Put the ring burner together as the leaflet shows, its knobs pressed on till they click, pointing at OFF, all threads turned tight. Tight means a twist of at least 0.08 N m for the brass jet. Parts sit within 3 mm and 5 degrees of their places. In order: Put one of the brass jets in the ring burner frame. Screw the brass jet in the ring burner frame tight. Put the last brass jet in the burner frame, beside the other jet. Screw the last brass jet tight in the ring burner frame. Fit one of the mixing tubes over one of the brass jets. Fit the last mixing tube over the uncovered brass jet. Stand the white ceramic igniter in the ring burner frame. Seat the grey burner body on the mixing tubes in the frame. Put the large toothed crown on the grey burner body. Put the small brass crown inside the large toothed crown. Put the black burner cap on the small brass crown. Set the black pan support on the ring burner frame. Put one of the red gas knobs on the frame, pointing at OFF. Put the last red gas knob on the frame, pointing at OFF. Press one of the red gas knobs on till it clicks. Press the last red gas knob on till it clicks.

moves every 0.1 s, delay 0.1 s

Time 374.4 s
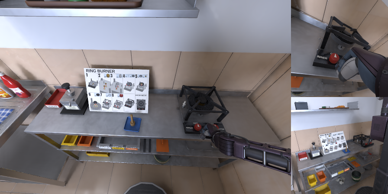C548 R578652318483597517543492590000t520539569i514542605m505537564r492534556l481532552e612571250

R498496513502501492500t497499498m500500499e495502515
R497494521502502487500i500498500
R498493524503503484500
R498495523502502484500
R498499520502502486500i500501500
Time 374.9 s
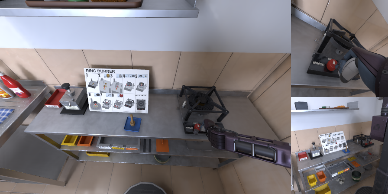C548 R578651324497598520543484589000t517538567i515540604m505537562r492534556l482532550e609573257

R498501514502501490500
hold
hold
hold
hold
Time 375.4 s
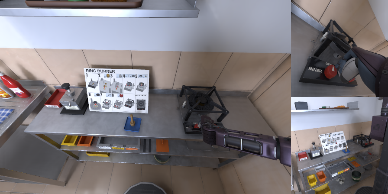C548 R578651330511597522542476588000t517538567i515540604m505537562r492534556l482532550e606576263

hold
R499499500
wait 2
R499505500
R500510500
R500514500
R500512499
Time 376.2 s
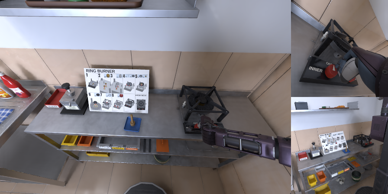C548 R578652331511597522542476588000t517538567i515540604m505537562r492534556l482532550e606577263

R499508500
Ri499503501
hold
hold
R500509500
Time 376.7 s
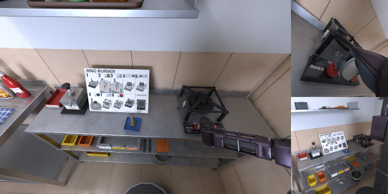C548 R578654331511597523542475587000t517538567i514540604m505537562r492534556l482532550e605578264

R500512500
R499516499
R499518499
R500518499
Ri500499500
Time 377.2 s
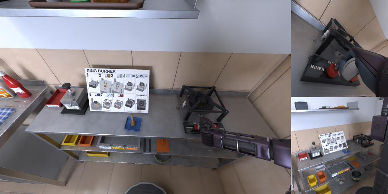C548 R579655332511596525542473587000t517538567i514541604m505537562r492534556l482532550e605579266

Ri500502501
Ri500502500
Ri500500499
R500511498i500501500
R500499497i500498500
R502486490497501500500i501496499e508487492
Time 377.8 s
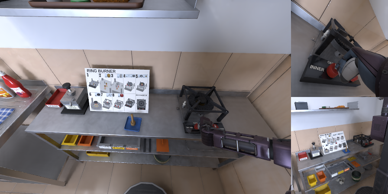C548 R579655333511596525542473587000t517538567i515540603m505537562r492534556l482532550e606579265

R508476478498502500500i501494498e514481481
R514471465499504500500i500498500e518478470
R522473459500505500500i499502501e519477461
R531482470500505500500
R541493489500505500500i500503501
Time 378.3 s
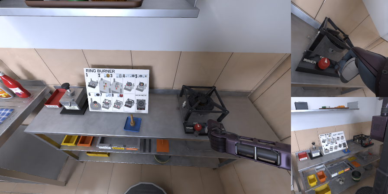C548 R583645320511597521546476586000t517538567i515538604m505537562r492534556l482532550e611571254

R542505511500505500500i500501501
R535512529500504500500
R523515535500503500500i499500500
R515515530500503499500
R508512519i500501500
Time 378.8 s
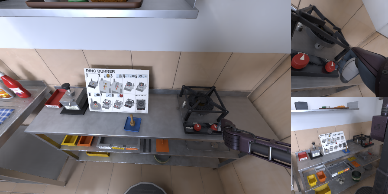C548 R600647324512597520551476582000t517537567i515539604m505537562r492534556l482532550e612569251

hold
hold
hold
hold
R499500500
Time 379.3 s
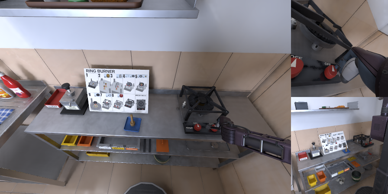C548 R603651329513597520553476581000t517537567i515538604m505537562r492534556l482532550e610572255

hold
hold
R499505500
R500510500
R500514500
R500513500
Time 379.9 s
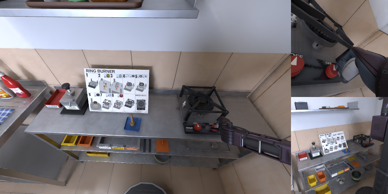C548 R603653329514597520553476581000t517537567i515538604m505537562r492534556l482532550e610573255

R500509499
Ri499504501
hold
R500505500i499502501
hold
R500507500
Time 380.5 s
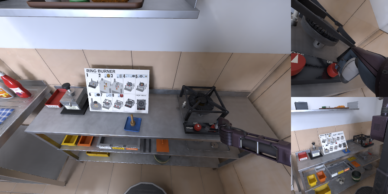C548 R603655330514597521553475581000t517537567i515539604m505537562r492534556l482532550e610574256

R500511500e498501505
R500514499i500502501
R500517499
R500518499i499503501
hold
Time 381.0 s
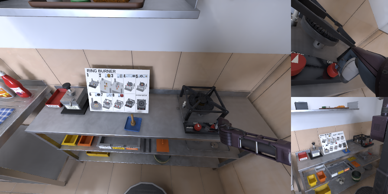C548 R604655331514596523553473581000t517537567i515539604m505537562r492534556l482532550e610574258

R501518500497500501500i499504501
hold
hold
R501507499i499503501
R500496499
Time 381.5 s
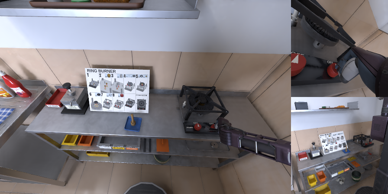C548 R604655331514596523553473581000t517537567i515539604m505537562r492534556l482532550e610574259

R497484497497500501500i499503501
R492473492497501501500
R484465485497500501500i500501500
R480464482496500502500i500498499
R482470484
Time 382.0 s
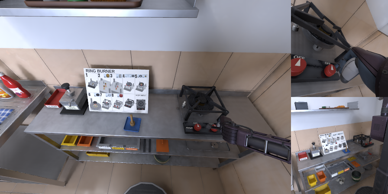C548 R599645325512598518553479582000t517537567i514542605m505537562r492534556l482532550e611569253

R487479488497500502500i500498500
R493489494i500500501
hold
R498499500
hold
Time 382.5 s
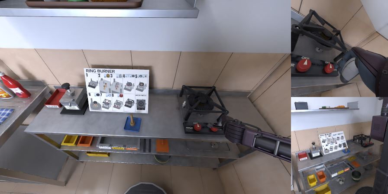C548 R595638321510598515554483582000t517537567i515539604m505537562r492534556l482532550e613565248

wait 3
Rt500500502i499504501m500500501
Rt500498515i499516504m500500510r500499504l500500501
Rt498484533i499529504m499512530r499499520l500498512
Rt496464534i502539501m498531539r498520541l499509532
Rt496456521i503534498m499549531r497550541l496537539
Ri504523496m500537514r499552525l495555523
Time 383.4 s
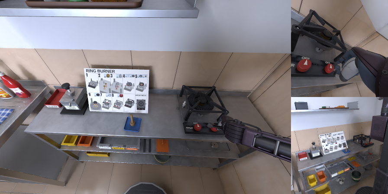C548 R595638322510598515554483582006t516531591i514559608m504540583r491531569l482530557e613565248

Rt499482499m500523502r500533507l497544505
Rm500511499r500515499l498523494
Ri500502499r500508499l499509496
Rm500503500
hold
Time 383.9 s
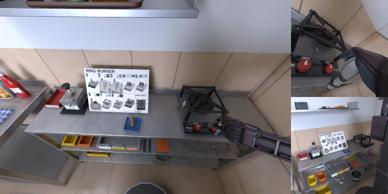C548 R595638322510598515554483582080t513490603i518588605m503589605r490587603l477585587e613565248

hold
hold
hold
hold
hold
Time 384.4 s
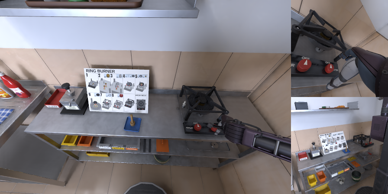C548 R595638322510598515554483582080t513490603i517586605m503590605r490590603l476587586e613565248

hold
hold
hold
hold
hold
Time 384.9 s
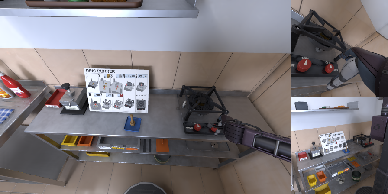C548 R595638322510598515554483582080t513490603i517586605m503590605r490590603l476587586e613565248

done
